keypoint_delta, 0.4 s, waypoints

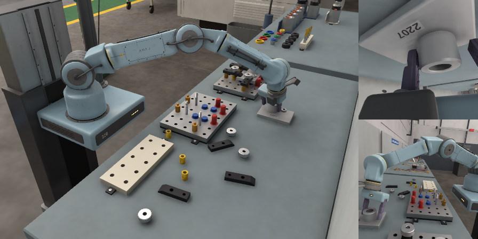R 397 628 1020, 27 94 22, -64 0 77, 62. Base. Camera 667, 0 56 83, 100 0 0

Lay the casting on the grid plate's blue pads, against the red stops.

R500500501474500529526500467 B500499500
